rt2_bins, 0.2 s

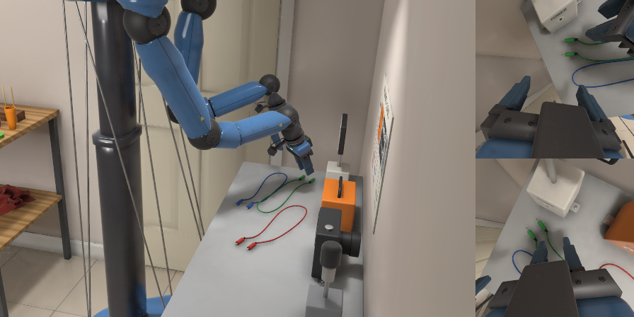R 470 224 82, 32 31 -89, 63 -78 -5, 34. L 391 343 135, 36 14 -92, -55 -77 -34, 94. Base. Camera 568 -1406 812, -19 90 -40, 97 22 4

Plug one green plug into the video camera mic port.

0 131 158 126 126 121 151 164 128 128 128 128 128 128 0 128 128 128
